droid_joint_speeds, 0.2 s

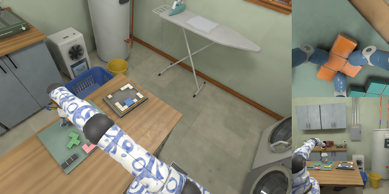R joints -7 68 -16 45 17 70 75, 695 12 16, -2 1 -100, 17 -99 -1, 29, tips 0 -25 133, 17 10 134, -19 11 134. Torso joints 559. Base. Camera 175 130 805, 32 -52 -79, -78 -62 9

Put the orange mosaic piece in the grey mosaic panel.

[0.00, -0.01, 0.00, 0.01, 0.00, 0.00, 0.00, 0.90, 0.000, 0.031, -0.013, -0.041, -0.022, -0.024, 0.040, -0.022, -0.024, 0.000, 0.000, 0.000, 0.00]
